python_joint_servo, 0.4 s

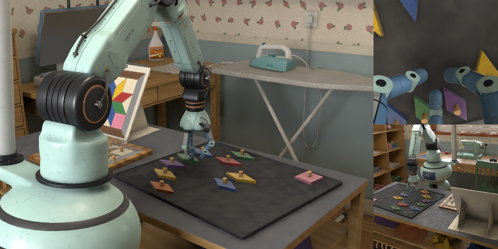R joints -11 42 100 -1 32 -112, 495 103 851, 1 1 -100, -55 83 1, 25, tips 0 -21 147, 18 10 146, -18 10 147. Torso joints 303. Base. Camera -623 -858 1413, 71 63 -30, 66 -75 -2
arm.servo_j([-0.193, 0.733, 1.746, -0.019, 0.555, -1.948])
arm.gripper.move(0.025)
arm.move_thumb(0.000, -0.021, 0.147)
arm.move_index(0.018, 0.010, 0.146)
arm.move_middle(-0.018, 0.010, 0.147)
torso.move(0.303)
base.move(0.000, 0.000, 0.000)

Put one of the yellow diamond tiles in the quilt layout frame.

arm.servo_j([0.003, 0.794, 1.637, 0.005, 0.592, -2.129])
arm.gripper.move(0.026)
